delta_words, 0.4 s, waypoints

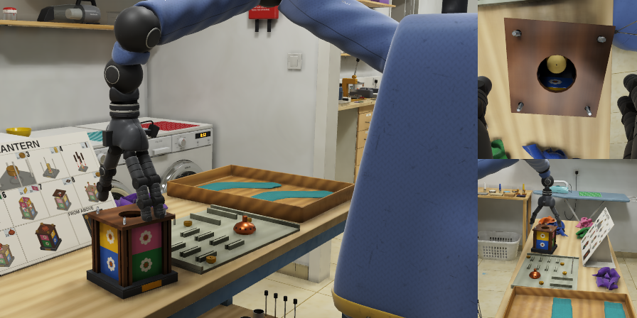R -228 325 1198, 0 100 1, 70 0 -71, 152, tips 0 -93 176, 15 91 178, -15 90 178. Camera 506, 0 19 98, 100 -2 0

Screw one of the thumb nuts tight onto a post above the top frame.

R up 17 tipaway 0 close 1t500501500i500500500m500500500
